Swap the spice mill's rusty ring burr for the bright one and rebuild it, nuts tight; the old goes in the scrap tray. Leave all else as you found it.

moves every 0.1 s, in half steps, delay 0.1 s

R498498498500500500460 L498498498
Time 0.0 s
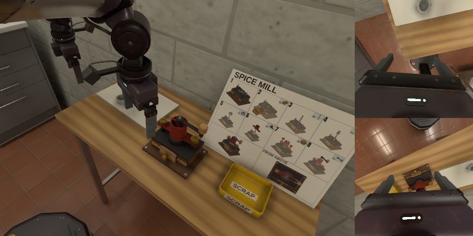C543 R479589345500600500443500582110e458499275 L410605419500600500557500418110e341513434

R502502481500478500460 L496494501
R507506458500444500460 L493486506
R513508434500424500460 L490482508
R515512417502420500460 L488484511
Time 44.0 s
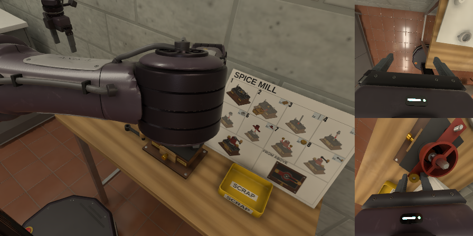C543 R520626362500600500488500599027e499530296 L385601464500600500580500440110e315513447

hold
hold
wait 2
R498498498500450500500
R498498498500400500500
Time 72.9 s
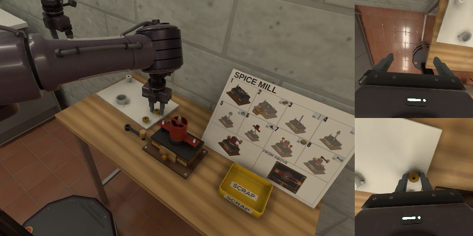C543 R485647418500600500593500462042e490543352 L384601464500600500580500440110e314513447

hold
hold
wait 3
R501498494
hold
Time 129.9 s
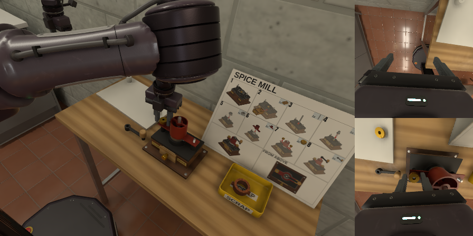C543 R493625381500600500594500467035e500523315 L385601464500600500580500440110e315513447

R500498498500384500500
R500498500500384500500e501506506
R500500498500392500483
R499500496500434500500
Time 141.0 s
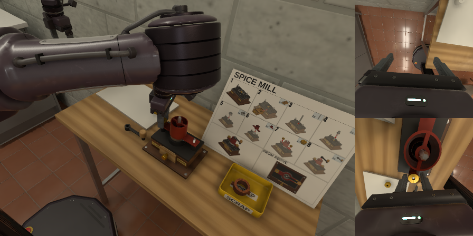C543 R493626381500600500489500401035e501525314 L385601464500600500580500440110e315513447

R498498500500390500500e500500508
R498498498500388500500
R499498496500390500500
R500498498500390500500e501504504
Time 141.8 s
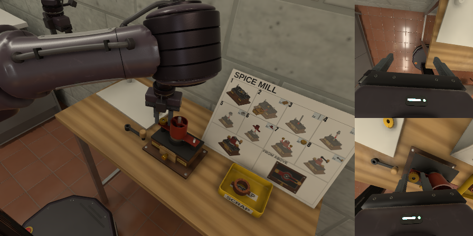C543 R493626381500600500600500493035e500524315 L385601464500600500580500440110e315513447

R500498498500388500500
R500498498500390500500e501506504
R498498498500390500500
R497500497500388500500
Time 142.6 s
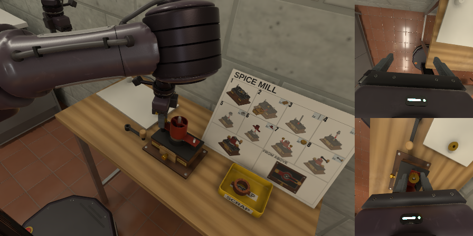C543 R493626381500600500518500598031e500523315 L384601464500600500580500440110e315513447

hold
hold
R500498498500500500500
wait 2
R500500498500548500500
R500500498500596500500e502510502
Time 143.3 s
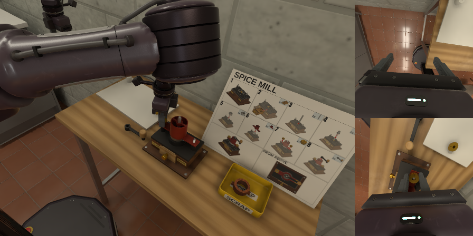C543 R493626381500600500523500597026e500523315 L384601464500600500580500440110e315513447

R500500498500610500500
R499500496500610500500
R499500496500612500500
R499500496500612500500e502510500
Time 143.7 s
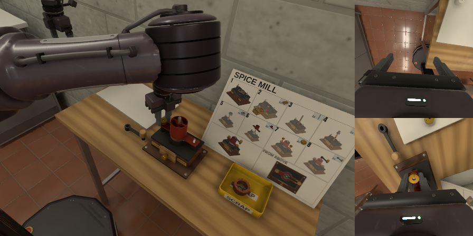C543 R493626382500600500593500538026e501527314 L385601464500600500580500440110e315513447

R499500496500612500500
R499500496500610500500
R497500497500610500500
R497500497500612500500e502508500
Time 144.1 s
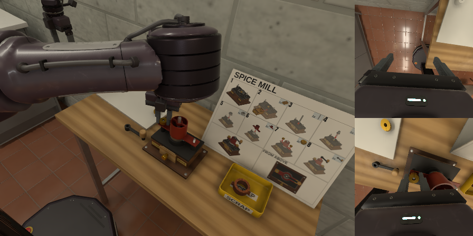C543 R494626382500600500589500455026e501530313 L385601464500600500580500440110e314513447

R497500497500612500500
R497500497500610500500
R495500497500610500500
R495500497500612500500e501506504
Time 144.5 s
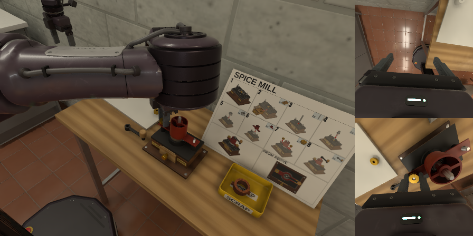C543 R494626381500600500524500403026e502533312 L385601464500600500580500440110e315513447

R495500497500612500500e500496508
R495500497500610500500e500494508
R496500499500610500500
R496500499500612500500
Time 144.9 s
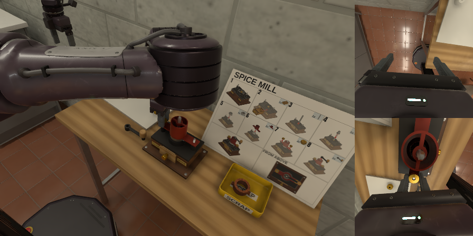C543 R494626381500600500442500418026e502532312 L385601464500600500580500440110e315513447

R496500499502612500500e499496506
R496500499502610500500
R496500499500610500500e500500508
R498500500500612500500
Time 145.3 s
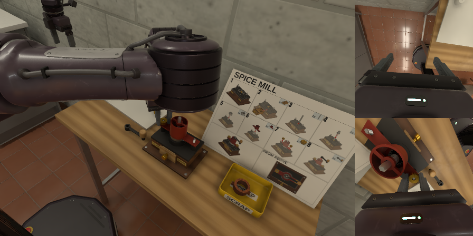C543 R493626381500600500402500480026e502532312 L385601464500600500580500440110e315513447

R498500500500612500500e500498508
R498500500500610500500e500490508
R498500500500610500500
R500500500500604500510
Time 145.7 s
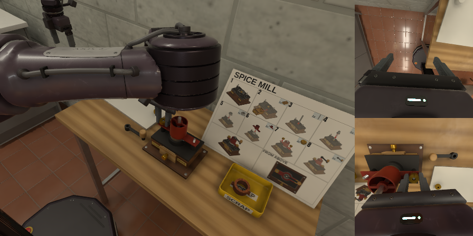C543 R493626381500600500428500569026e501532312 L384601464500600500580500440110e315514447

R500498500502564500509
R500498498502522500500
hold
hold
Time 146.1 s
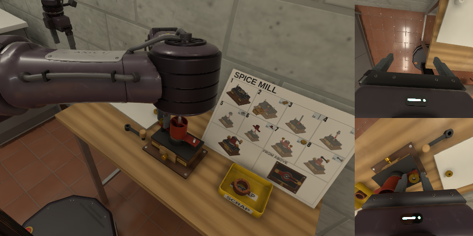C543 R493626381500600500451500587035e502534311 L385601464500600500580500440110e315514447

hold
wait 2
R498474500500484500500e498478509
R497452507500464500507e497462513
R493460526500434500500e495464536
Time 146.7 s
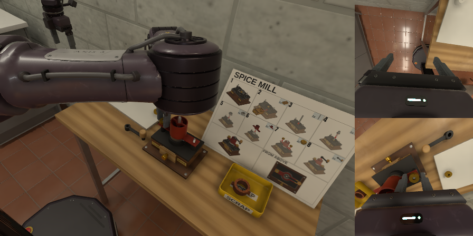C543 R493622382500600501443499582035e501529312 L385601464500600500580500440110e315513447

R488482548500406500500e494476560
R485504563500394498500e491484575
R484522567500390498500e487492584
R483530565500390500500e484498581
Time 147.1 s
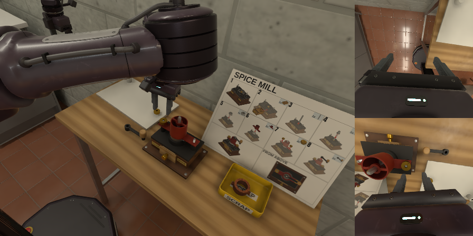C543 R491619391500600500406500534042e500525322 L384601464500600500580500440110e315513447

R483534563500390500500e480500580
R484538561502390500500e474502581
R486540558502390500500e470508580
R487544554502392500500e470518572
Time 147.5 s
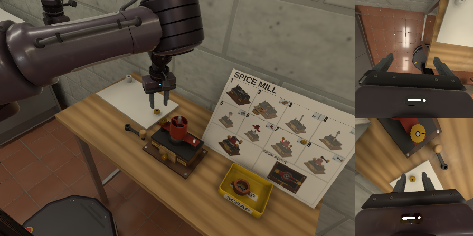C543 R488627406500600500412500452042e496525339 L384601464500600500580500440110e315513447

R488550550502392500500e471532565
R491554535502390498500e476538550
R496548519502398500500e484536532
R499528506502438500500e493524516
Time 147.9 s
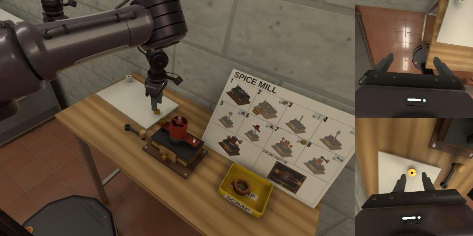C543 R485639417500600500478500402042e490530353 L384601464500600500580500440110e314514447

R500506500502478500500
hold
hold
R499508496
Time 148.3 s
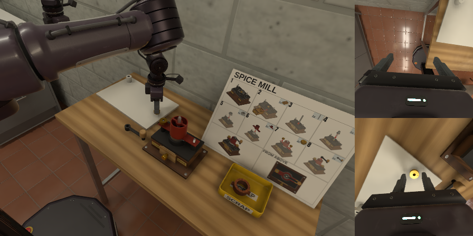C543 R485642418500600500506500400042e489533354 L384601464500600500580500440110e314513447

R499520496
R499524496
R502520498500500500460
R501510496500500500460
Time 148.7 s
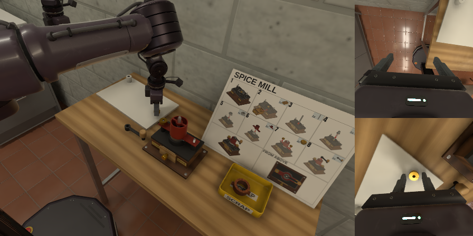C543 R485646418500600500506500400042e489535355 L384601464500600500580500440110e315513447

R499502496500502500460
hold
R500498498500500498473
hold
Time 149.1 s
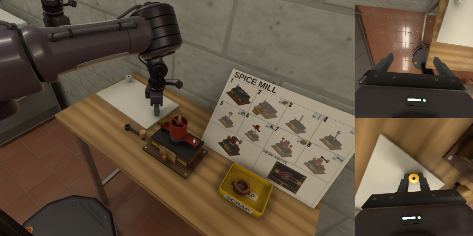C543 R485648418500600500505500400026e488536355 L384601464500600500580500440110e315513447

hold
hold
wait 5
R501498496
hold
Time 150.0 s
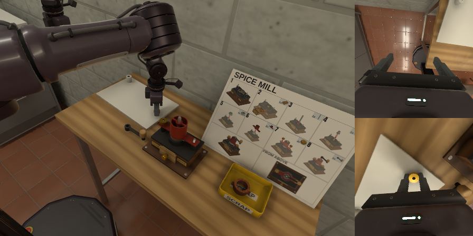C543 R485648418500600500506500400026e488536355 L384601464500600500580500440110e315513447

hold
hold
R501470494500466500500e505492493
R506436489500432500500
R515412472500422502500
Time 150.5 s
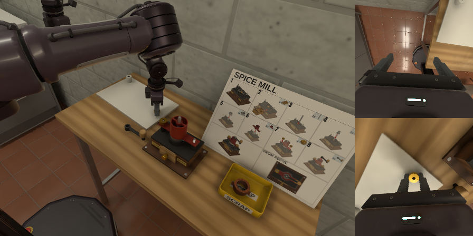C543 R485645418501600500516500401026e489535354 L384601464500600500580500440110e314513447

R523404454500424502500e521442446
R534408438500424500500e526454429
R543416425500422500500e524462421
R550426418498422500500e519464416
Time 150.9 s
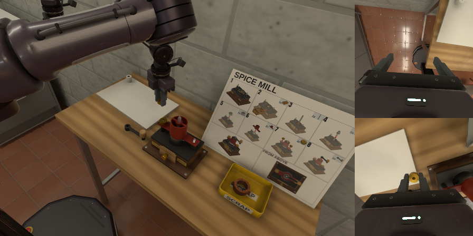C543 R490625409500600501569500428026e494522341 L384601464500600500580500440110e314513447

R551436413498422500500e511464416
R553442411498422500500e504468415
R554446407500422500500e500474414
R555454404500422500500
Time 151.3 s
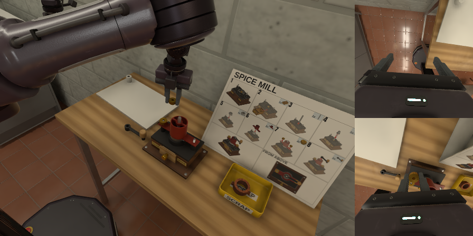C543 R502610391500600500598500480026e497514320 L385601464500600500580500440110e315514447

R555466404498422498500
R551494412498422498500e498518435
R545522425498422500500e503536446
R535554443498422500500e507546468
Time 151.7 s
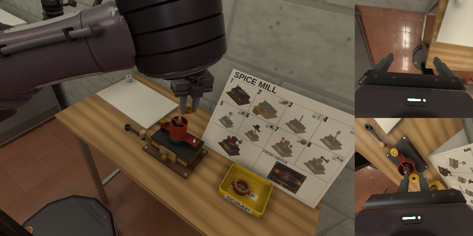C543 R516605368500600501589500546026e497517297 L384601464500600500580500440110e315513447

R521574463500420498500e509548486
R508568482500420498500e508536498
R503550493500428500500e508528509
R498524498500456500500
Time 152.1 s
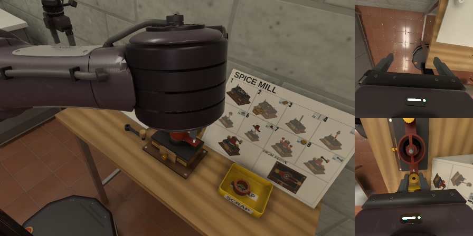C543 R520619362500600500547500588026e499525295 L385601464500600500580500440110e315513447

hold
hold
R498498498
hold
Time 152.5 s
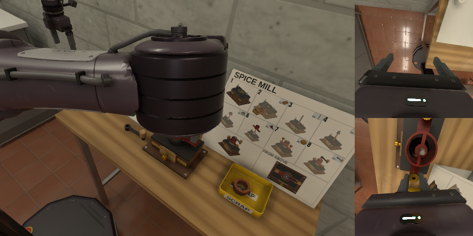C543 R520621361500600500536500593026e499526295 L385601464500600500580500440110e315513447

R498500498
R498502500
R496502499
R496502499
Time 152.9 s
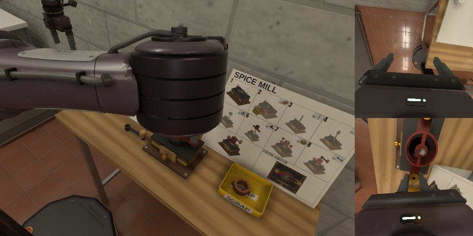C543 R520622362500600500536500593026e499526296 L385601464500600500580500440110e315513447

R498502498
R498502498
R498502498
hold
